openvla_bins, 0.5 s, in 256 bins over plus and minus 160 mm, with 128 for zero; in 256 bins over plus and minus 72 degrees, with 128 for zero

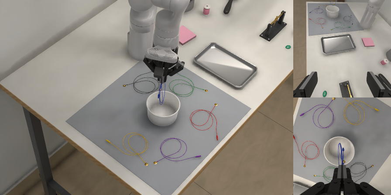R 49 -67 1516, -4 64 77, -97 -21 12, 0. L 519 -376 1739, -69 67 27, -54 -73 42, 85. Camera 1322, 3 -64 -77

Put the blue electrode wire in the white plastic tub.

145 129 128 128 128 128 0 128 128 128 128 128 128 255
